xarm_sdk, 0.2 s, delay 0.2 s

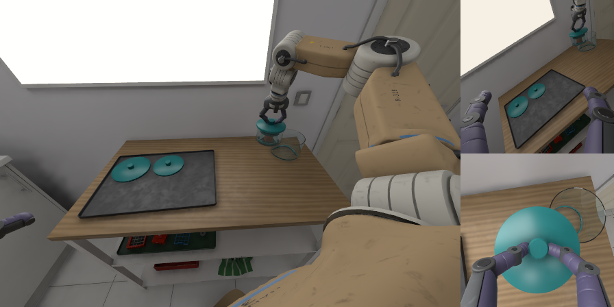R 461 -591 1138, 28 -33 -90, -74 -67 1, 20, tips 0 -17 145, 0 19 145. L 378 123 1304, 55 -77 -30, -82 -44 -38, 126, tips 0 75 146, 0 -74 147. Base. Head -38 39. Camera 84 -55 1457, 61 -48 -63, -62 -78 0
right.set_servo_cartesian([461.3, -590.9, 1137.7, 179.2, -25.9, -47.5])
right.set_gripper_position(134)
right.move_thumb(0.0, -16.9, 144.5)
right.move_index(0.0, 19.5, 145.3)
left.set_servo_cartesian([378.3, 123.3, 1303.6, -128.4, -60.8, -109.7])
left.set_gripper_position(850)
left.move_thumb(0.0, 74.6, 146.0)
left.move_index(0.0, -74.1, 146.5)
base.move(0.0, 0.0, 0.0)
head.move(-38.4, 38.6)

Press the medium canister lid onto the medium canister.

right.set_servo_cartesian([455.4, -641.4, 1137.3, 179.2, -26.1, -47.2])
right.set_gripper_position(32)
right.move_thumb(0.0, 9.2, 131.2)
right.move_index(0.0, -18.2, 124.2)
left.set_servo_cartesian([378.4, 124.1, 1303.5, -128.4, -60.9, -109.7])
base.move(0.1, 0.2, 0.0)
